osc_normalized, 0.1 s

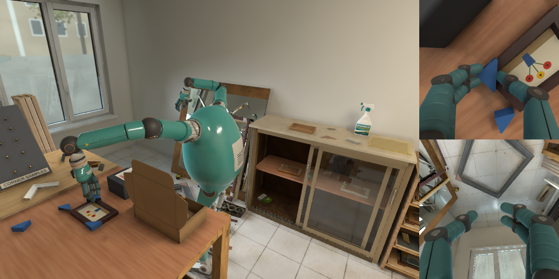R 383 -307 129, 36 -7 -93, 24 97 2, 35, tips 0 -27 146, 12 26 147, -12 26 147. L 166 747 34, -16 -11 -98, -58 82 0, 20, tips 0 19 145, 12 -17 147, -12 -19 147. Base. Camera -608 1313 637, 38 -84 -38, -91 -42 2

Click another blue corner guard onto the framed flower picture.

[0.000, 0.000, 0.000, 0.000, 0.000, 0.000, 0.44, 0.000, 0.000, 0.000, 0.000, 0.000, 0.000, 0.000, 0.000, 0.000, 0.000, 0.000, 0.000, 0.000, 0.000, 0.000, 0.59, 0.000, 0.011, 0.001, 0.000, -0.010, 0.000, 0.000, -0.010, 0.001, 0.000, 0.000, 0.000]
